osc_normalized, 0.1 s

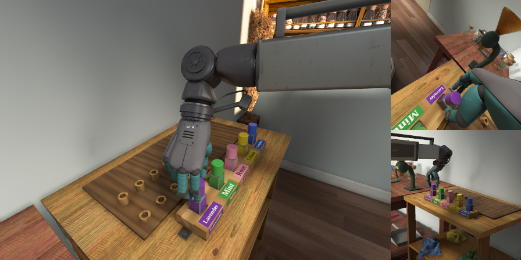R 643 192 99, 2 -15 -99, -17 97 -15, 42, tips 15 19 122, 24 76 123, 6 75 123, -9 32 78, -18 32 70. Camera 498 428 367, 47 -75 -46, -85 -52 -2

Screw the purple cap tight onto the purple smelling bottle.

[-0.004, 0.000, 0.002, 0.003, 0.002, 0.334, 0.09, 0.000, 0.000, 0.000, 0.000, 0.000, 0.000, 0.000, 0.000, 0.000, 0.000, 0.000, 0.000, 0.000, 0.000, 0.000]
